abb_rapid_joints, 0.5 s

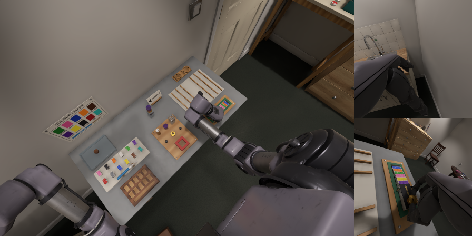R joints -3 10 82 -17 -105 134, 293 -434 30, 1 -1 -100, -72 -69 0, 10, tips 14 28 108, 22 61 109, 5 45 62, -12 42 56, -28 40 51. L joints 20 -1 105 -47 -100 85, 509 394 335, 40 14 -91, 12 -99 -10, 96, tips 15 12 123, 26 -105 124, 5 -106 125, -16 -106 122, -40 -102 103. Torso joints 730. Base. Camera 200 -39 887, 26 -26 -93, -71 -71 0
T_ROB_R: MoveAbsJ [-2.6,9.7,82.0,-17.2,-105.5,133.7], vmax, fine, tool0;
T_ROB_R: g_MoveTo 10.2;
T_ROB_R: Set_thumb [13.5,27.8,108.2];
T_ROB_R: Set_index [22.1,60.8,109.4];
T_ROB_R: Set_middle [5.0,45.3,62.4];
T_ROB_R: Set_ring [-11.7,42.2,56.0];
T_ROB_R: Set_little [-27.7,39.7,51.0];
T_ROB_L: MoveAbsJ [19.8,-0.8,104.7,-46.6,-100.1,85.5], vmax, fine, tool0;
T_ROB_L: g_MoveTo 96.0;
T_ROB_L: Set_thumb [15.0,12.0,123.1];
T_ROB_L: Set_index [25.9,-105.4,124.4];
T_ROB_L: Set_middle [5.0,-106.2,125.3];
T_ROB_L: Set_ring [-16.1,-106.4,121.7];
T_ROB_L: Set_little [-39.7,-102.0,103.2];
Set_torso [729.6];
Set_base [0.0,0.0,0.0];

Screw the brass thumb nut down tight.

T_ROB_R: MoveAbsJ [-3.1,9.8,82.5,-17.7,-104.6,131.3], vmax, fine, tool0;
T_ROB_R: g_MoveTo 11.7;
T_ROB_R: Set_thumb [13.5,26.7,108.2];
T_ROB_R: Set_index [22.1,61.8,109.4];
T_ROB_R: Set_middle [5.0,45.0,63.1];
T_ROB_R: Set_ring [-11.7,41.5,55.9];
T_ROB_R: Set_little [-27.3,39.3,51.3];
Set_base [0.1,0.0,0.0];
